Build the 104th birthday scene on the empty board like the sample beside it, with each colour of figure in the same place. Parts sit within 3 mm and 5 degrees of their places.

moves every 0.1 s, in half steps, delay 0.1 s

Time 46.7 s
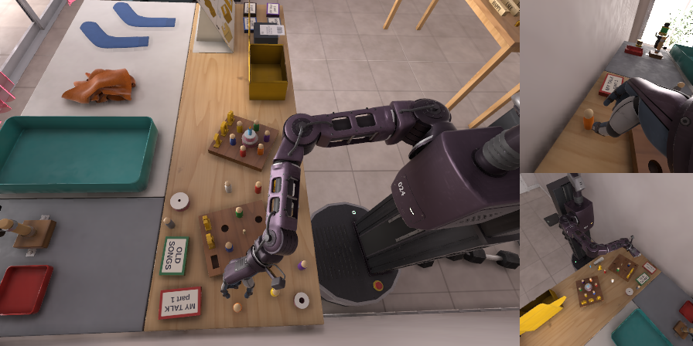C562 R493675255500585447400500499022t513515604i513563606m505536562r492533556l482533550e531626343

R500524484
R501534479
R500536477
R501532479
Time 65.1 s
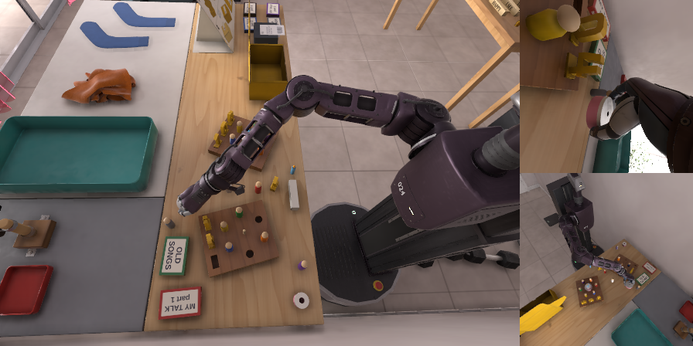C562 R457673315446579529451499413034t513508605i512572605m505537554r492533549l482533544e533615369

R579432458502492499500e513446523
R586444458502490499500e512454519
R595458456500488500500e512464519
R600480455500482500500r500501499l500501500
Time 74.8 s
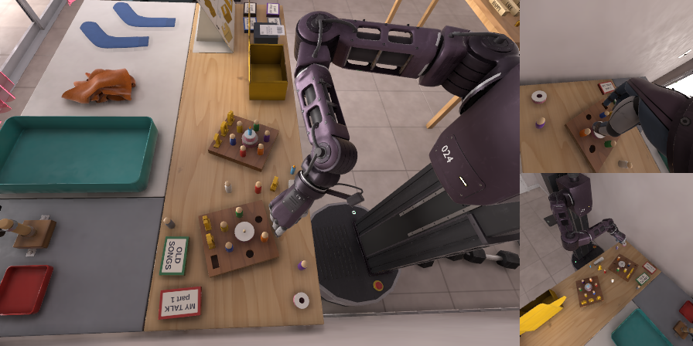C562 R523641287507599490418500443022t512516605i513563605m505537563r492534555l482532550e535589373

R548598493464536480500e540610522
R547596491465534484500e550610519
R544594488467530487500e555604512
R536588484473526491500
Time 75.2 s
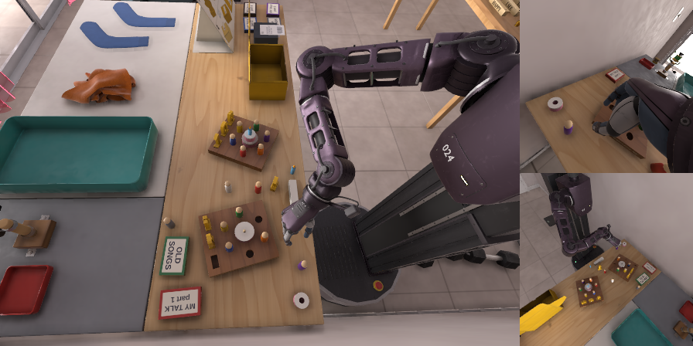C562 R533660285514592464407500464022t512516605i513563605m505537563r492534555l482532550e544612376

R524568482483516495500
R514546482
R506528485
R504518489500500500500
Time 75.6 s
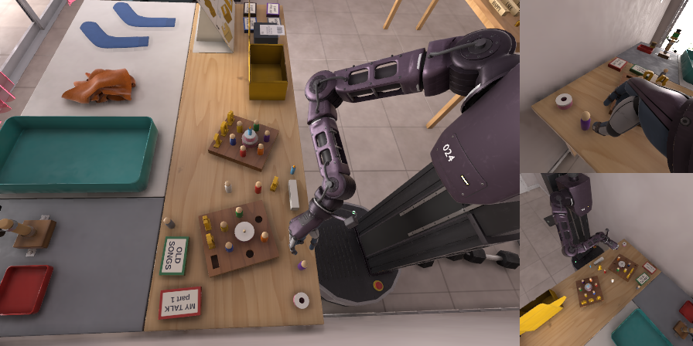C562 R537673281513587453404500473022t512516605i513563605m505537563r492534555l482532550e550622374

R502512493
R502506493
hold
hold
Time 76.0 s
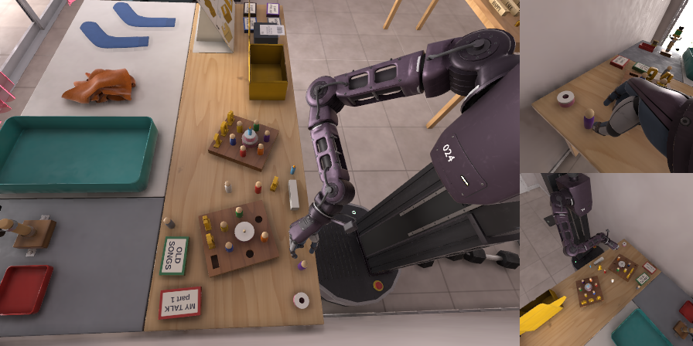C562 R537675280514587453404501473022t512516605i513563605m505537563r492534555l482532550e551623373

hold
R502512493
R502524486
R504534479501502502500e506518478
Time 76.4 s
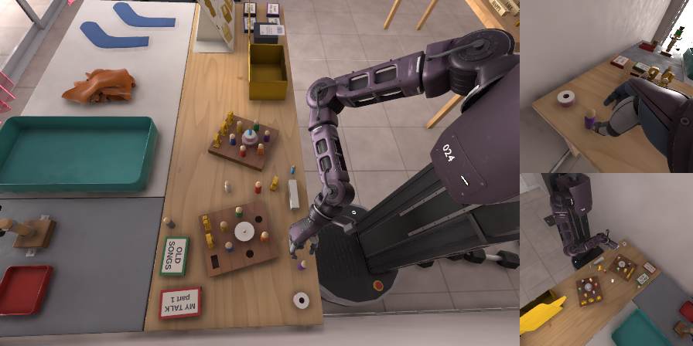C562 R538677279514587453404501473022t512516605i513563605m505537563r492534555l482532550e552625372

R506536478e507520474
R507534479e510520477
R506530482t500505500i499495500e511518481
R505522486e507512487
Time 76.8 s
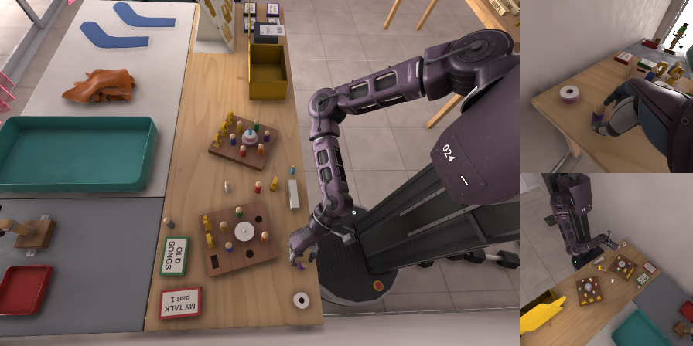C562 R538683275513588454403500474021t512516605i513563605m505537563r492534555l482532550e553628368

R503514490t500505500i500495500e504508492
Rt500505500i500495500e502504496
Rt500504500i500495500
R502500499t500504500i500495500
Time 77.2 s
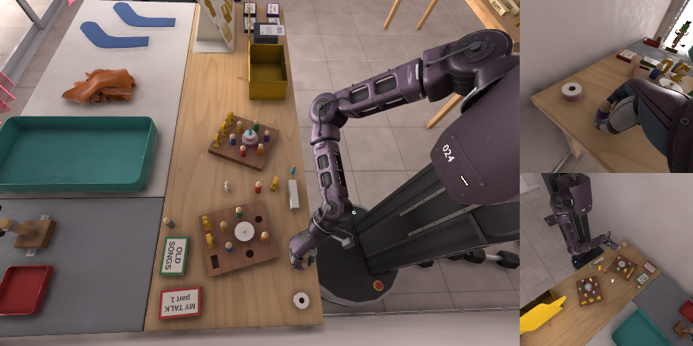C562 R539686274512588454403500474012t513522605i513557605m505537563r492534555l482532550e554629366

Rt500504500i501495500
Rt500504499i501495499m500500499
Rt501509497i502491497m500500497r500500498l501501498
Rt501514495i502487495
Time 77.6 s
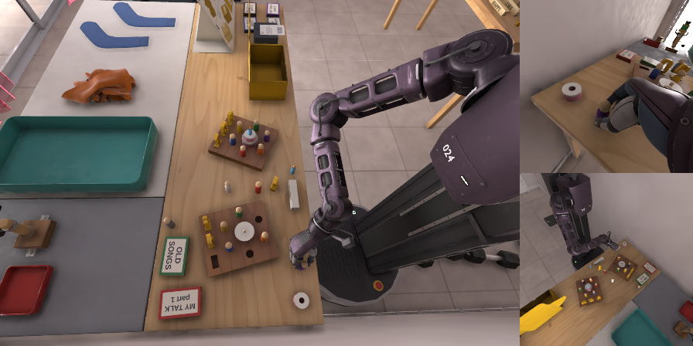C562 R539686274512588454403500474009t513523605i513554606m505537562r492534555l482532550e554630366

Rm500500497r500500497
Rt501514496i501487496m500500497l500500498
R499488506t501511497i501489497r500500498
R495468517t501507498i501493498m500500497r500500498l500500498
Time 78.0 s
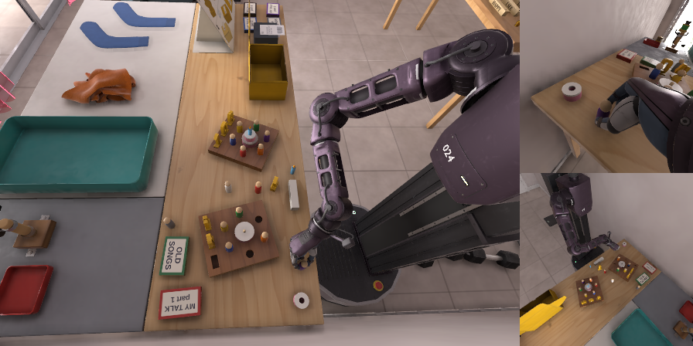C562 R539685274512588454403500474008t513525604i513554605m505537558r492534552l482533547e554629366

R485448532498502501500t501506499i501494499r500500498l500500498
R469436552500508500500m500500498e481456553
R452440568500516500500r500501499l500501499e484450561
R437458575500524500500t501508498i501492498r500501499e494456558
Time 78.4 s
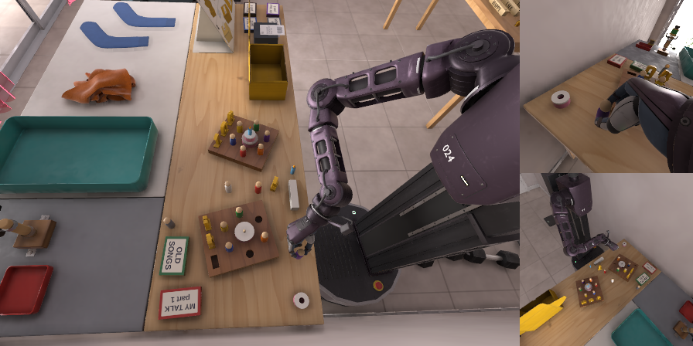C562 R534675282511588453403500478009t513524604i513554606m505537555r492534550l482533545e552624373

R425476576500528500500m500501499r500501499l500501499
R421486577500530500500r500501499
R419492576502532499500r500501499
R421498574502532499500m500500499l500500499
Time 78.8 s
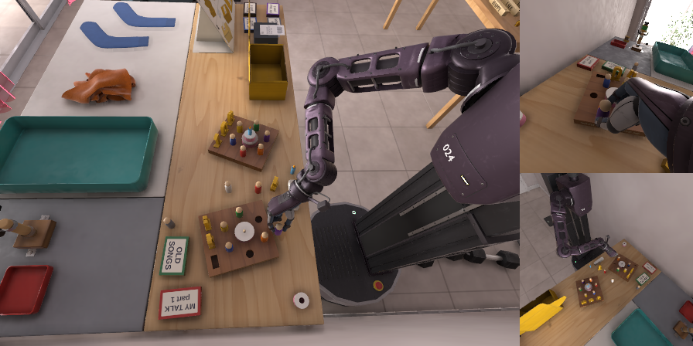C562 R519671298501587451400500497009t513524604i513554606m505538554r492535549l482535544e552617384

R437510559500526500500e503488520
R464528536500514500500
R487536513501506502500
R498530501
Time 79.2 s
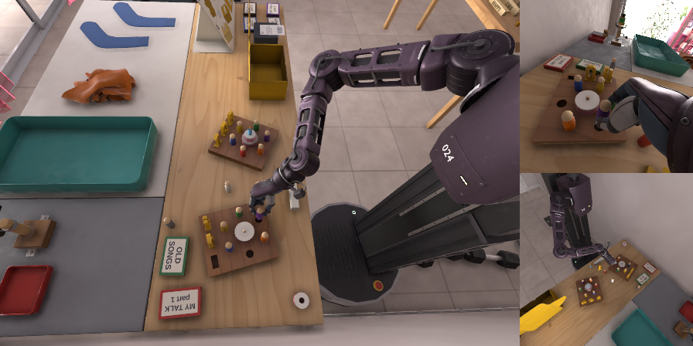C562 R507674309495588452401501512009t513524604i513554606m505538554r492535548l482534543e553615388

R502520499
R502512499
hold
hold
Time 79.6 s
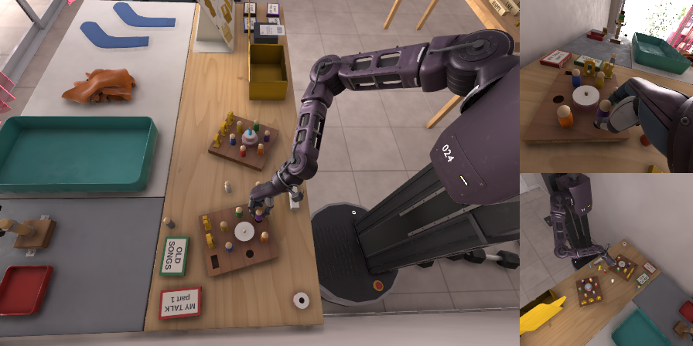C562 R507678309494588452401500512009t513524604i513554606m505538554r492535548l482534543e554617387

hold
R502502496
R502506496501500502500
R502510496
R503512498502500503500
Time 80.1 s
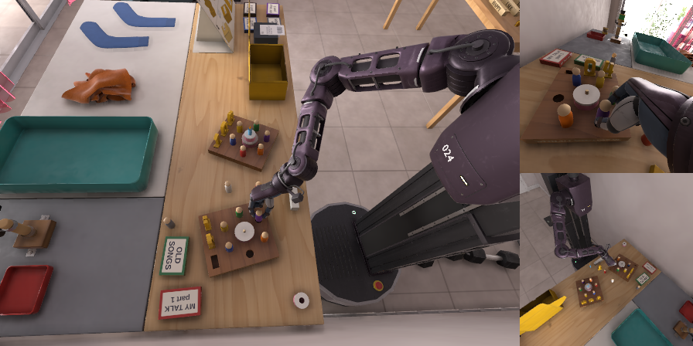C562 R507679308494588453401499512009t513524604i513554606m505538554r492535548l482534543e554618387

R503512498
R502512499
R502510499
R502510499
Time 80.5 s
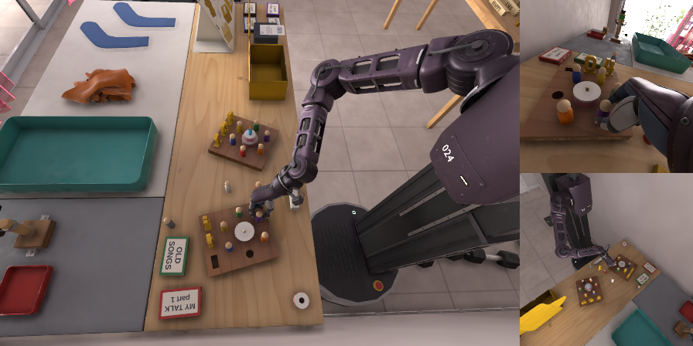C562 R507681308493588453401498512009t513524604i513554606m505538554r492535548l482534543e555620386

R502510499
R502508499
R502504499
hold
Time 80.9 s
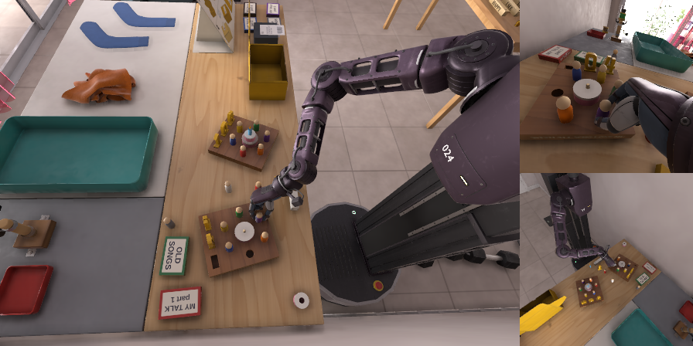C562 R507683308493588453401498512009t513524604i513554606m505538554r492535548l482534543e555621385

Rt501509498i501490497r500501499
Rt501511497i501489496m500500499
Rt501509498i501491497
R502502499t500503499i501497499m500501500
R502504499t500499500i500501501m500500501r500499501
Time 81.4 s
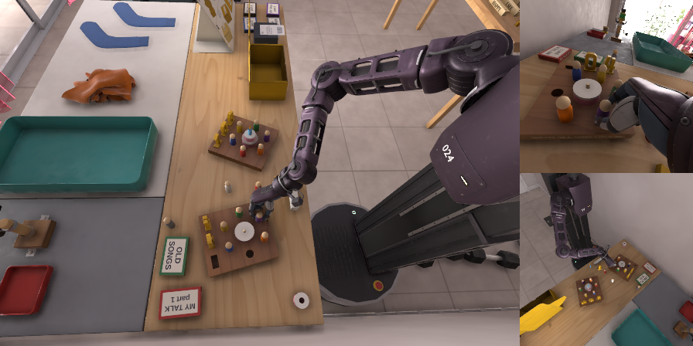C562 R507683308493588453401498512009t514524604i513554605m505538553r492536548l482534543e555621385

Rt500497500i500503500
Rt500495500i500505500
R500498497t499493500i500507500m500500502r500500502l500499503
R502494499t499496500i500505500m500500505r500500503
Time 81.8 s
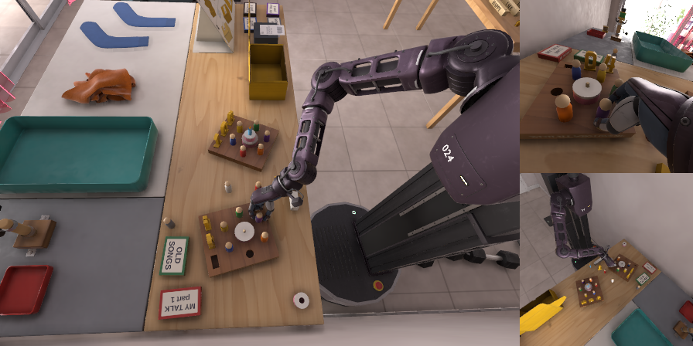C562 R507684308493588453401498512015t514520604i513558605m505538554r492535549l482534543e555621385

R503484513i500502500m500500505r500499503l501498503
R506472531t500502500i500499500m500499507r500498505l501499505
R512462554500504500500t500507499i500494499m500499504r500499504l501500503e513464553
R520454571500508500500t500503500i500496500l500500503e523458566
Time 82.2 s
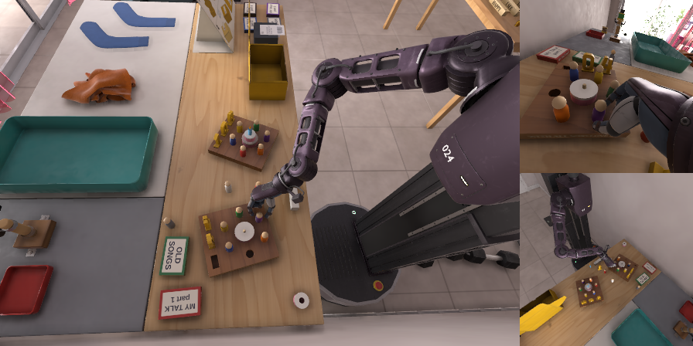C562 R508681311493588453401498512019t513518604i513562606m505537560r492534552l482532548e556619388

R531460585502516499500t500504499i500496499l500500501e535460571
R543472588503522498500t500498500i500501500e545470567
R548482584503526498500t500499500i500501500e548476559
R546488575503526498500e545478548
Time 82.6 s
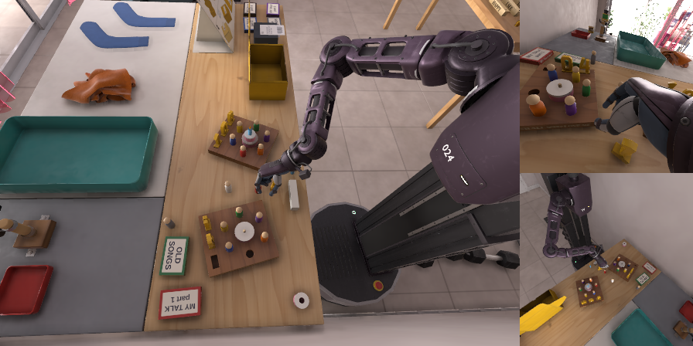C562 R513674327489589455403499522012t513522604i513557605m505536562r492534555l482532550e562612402

R538494559503522498500
R526498540503516498500
R517498525502510499500
R510500515502506499500
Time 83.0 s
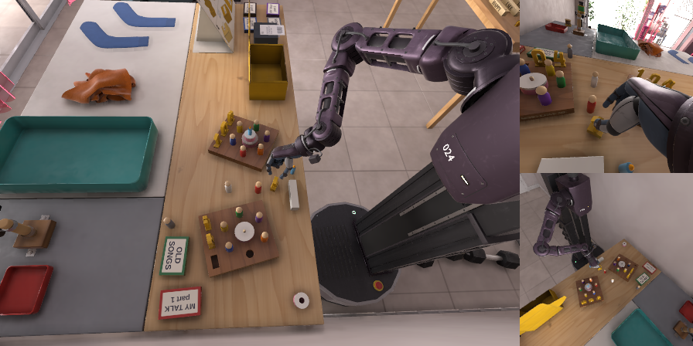C562 R521672340483590459407500537014t513521604i513558605m505536562r492534555l482532550e570608409

R506500508
R504500505500502500500
R504498502500502500500
hold
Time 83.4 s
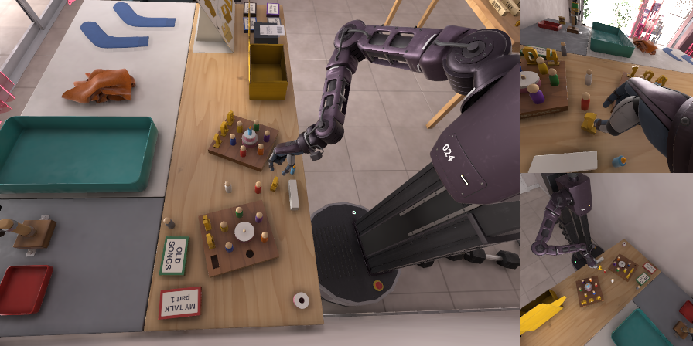C562 R522672343482590460408500540014t513521604i513558605m505536562r492534555l482532550e572607411

hold
hold
R498514491
R496526485500502500500
R494534482
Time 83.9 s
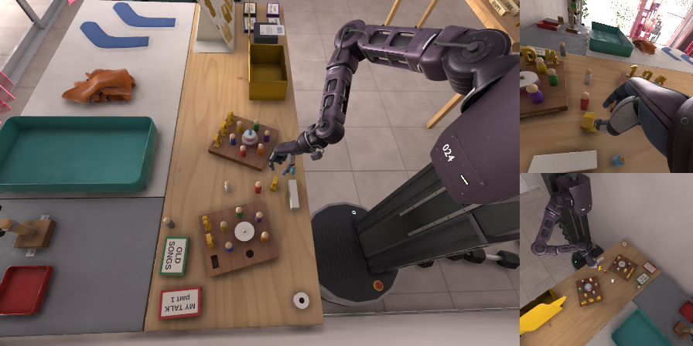C562 R522672343482590460409500540014t513521604i513558605m505536562r492534555l482532550e571608410

R495530484t500504500i500496500
R496522488
R498514491i500496500
Rt500503500i500496500
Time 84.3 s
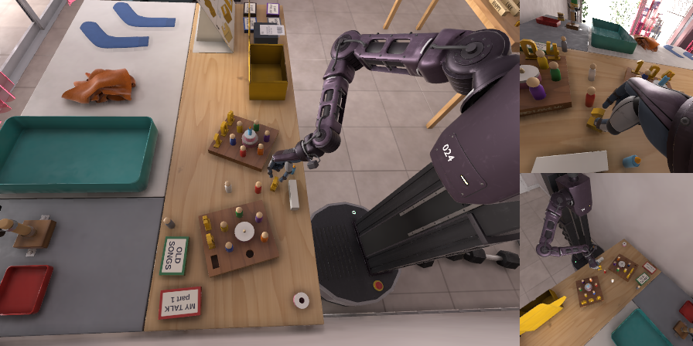C562 R521679340482590460409500541009t513524604i513555605m505536562r492534555l482532550e570613407

Ri500496500
Rt500503500i500496500
Ri500495500
Rt499503500i500495500
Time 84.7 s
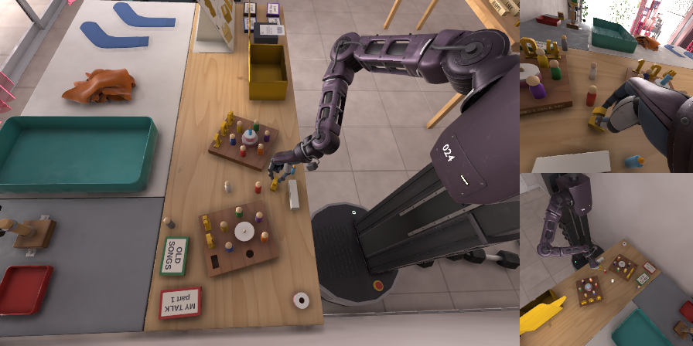C562 R521679340482590460409500541004t513527604i513551605m505536562r492534555l482532550e570613406

Rt499501500
Rt500504499i501496498
Rt501509497i501491496m500500498r500500498l500500498
Rt502513496i502488495m500500497l501500498
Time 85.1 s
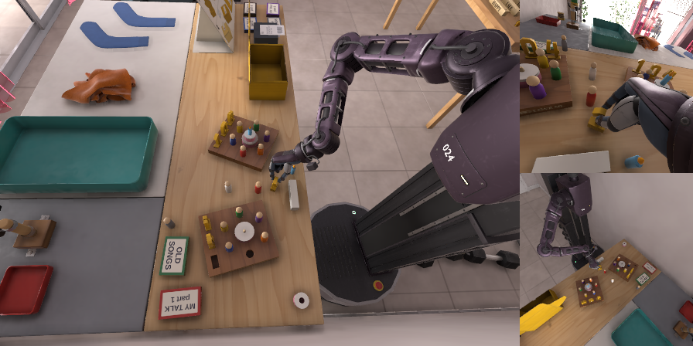C562 R521679340482590460409500541003t513527604i513549606m505536562r492534555l482532550e570613406

R500486497r500500497
R499462496t501513496m500500497l501500498
R488442481500494500500r500500498
R468432456500486500500m500500497r500500498l500500498e464474490
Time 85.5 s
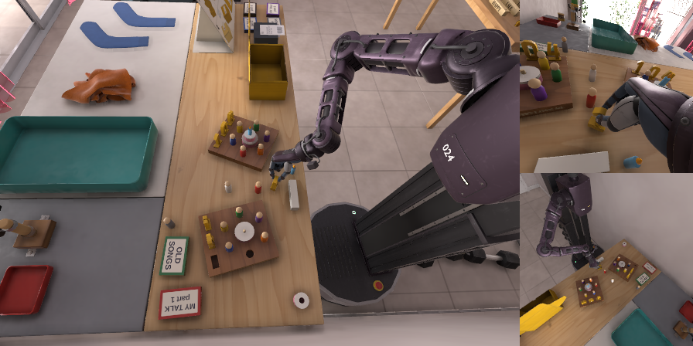C562 R521676339482590460409500541001t513528604i513548605m505537559r492534552l483532548e570612407

R449434431500478500500e445478472
R438440417500474500500t502512496m500500497r499500498l500500498e437482458
R434448412500472500500e437484448
R431452409500470500500m500500498r500500498l500501498
